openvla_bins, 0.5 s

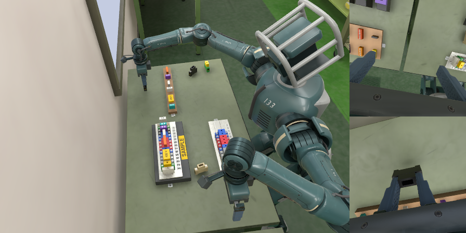R -157 -186 1483, 7 67 74, -12 -73 67, 29. L 160 225 802, 7 67 74, -8 -73 68, 110. Base. Camera 1028, -7 -68 -73

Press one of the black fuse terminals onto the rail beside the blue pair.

189 153 75 122 81 77 44 128 128 128 128 128 128 255 128 128 128
